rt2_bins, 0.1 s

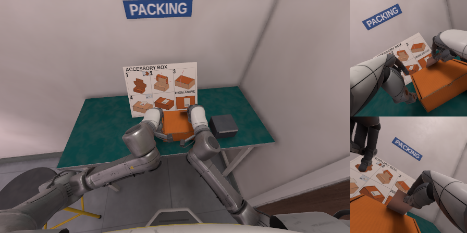R 589 -97 161, 76 11 -64, 65 -2 76, 0, tips 18 48 133, 18 58 135, 7 48 68, -11 46 60. L 515 36 170, 34 -19 -92, -94 2 -35, 39, tips 12 -13 134, 16 -89 135, 7 -47 80, -11 -44 71. Base. Head -3 50. Camera 131 -4 674, 64 -3 -77, -5 -100 0

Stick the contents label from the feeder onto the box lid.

0 124 128 124 128 129 127 255 128 128 128 128 128 128 128 128 128 128 128 128 128 128 128 128 128 128 160 128 128 128 128 128 128 128 128 128 128 128 128 128 128 128 128 128
